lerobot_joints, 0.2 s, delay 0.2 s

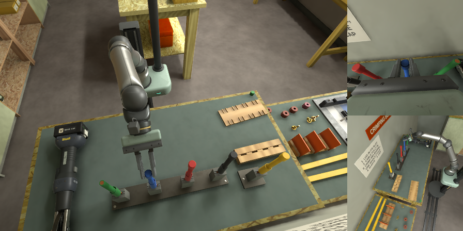R joints 15 33 29 53 -25 41 12, 810 -2 1393, 85 0 -53, 0 -100 0, 22. Torso joints 578. Base. Camera 958 38 1938, -51 12 -85, 21 98 1
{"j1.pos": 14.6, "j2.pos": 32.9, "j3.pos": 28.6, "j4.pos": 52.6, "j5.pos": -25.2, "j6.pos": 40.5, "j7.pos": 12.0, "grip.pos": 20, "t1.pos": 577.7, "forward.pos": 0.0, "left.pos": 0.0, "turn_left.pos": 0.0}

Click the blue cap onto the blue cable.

{"j1.pos": 14.8, "j2.pos": 32.6, "j3.pos": 28.5, "j4.pos": 53.6, "j5.pos": -25.2, "j6.pos": 39.8, "j7.pos": 12.2, "grip.pos": 35, "t1.pos": 577.7, "forward.pos": 0.0, "left.pos": 0.0, "turn_left.pos": 0.0}
